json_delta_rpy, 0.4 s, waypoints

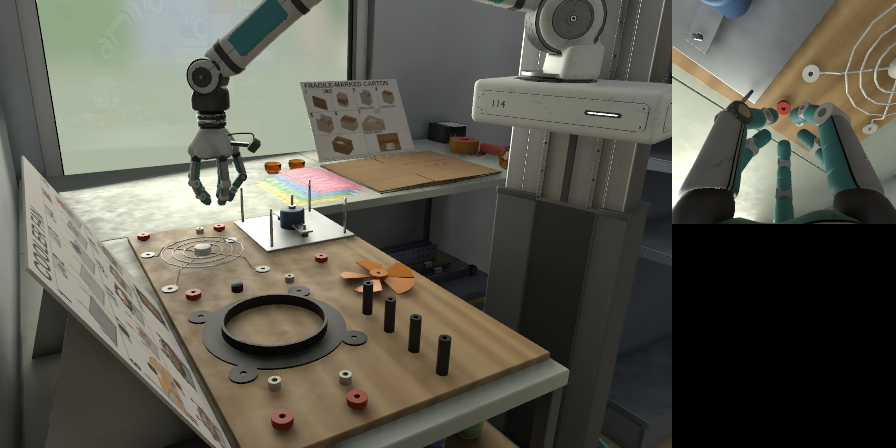R 476 -526 913, 0 1 -100, 87 -49 0, 34, tips 0 -25 146, 24 -8 146, 15 21 146, -15 21 147, -24 -7 146. Base. Camera 1072 445 1243, -66 -67 -33, -71 70 1

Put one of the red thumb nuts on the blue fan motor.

{"arm": {"position": {"x": 0.0, "y": 0.3, "z": -65.7}, "rotation": {"roll": -0.1, "pitch": -0.2, "yaw": 3.8}, "thumb": {"thumb_x": 0.0, "thumb_y": 0.1, "thumb_z": 0.2}, "index": {"index_x": 0.3, "index_y": -0.2, "index_z": 0.1}, "middle": {"middle_x": 0.1, "middle_y": 0.4, "middle_z": 0.1}, "ring": {"ring_x": 0.5, "ring_y": 0.4, "ring_z": 0.1}, "little": {"little_x": -0.4, "little_y": 0.0, "little_z": 0.1}}}
